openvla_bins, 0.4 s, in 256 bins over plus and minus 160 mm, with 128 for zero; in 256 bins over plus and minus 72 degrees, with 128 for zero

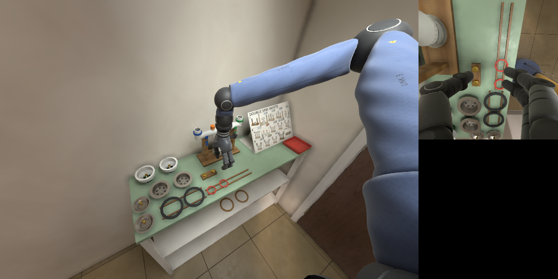R 68 116 770, 1 79 61, 46 54 -70, 62, tips 0 -43 177, 15 42 178, -15 42 178. Base. Head -8 38. Camera 717, 0 -78 -62

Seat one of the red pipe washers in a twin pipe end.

138 191 135 129 126 128 104 128 128 128 128 128 128 128 128 128 128 128 128 128 128
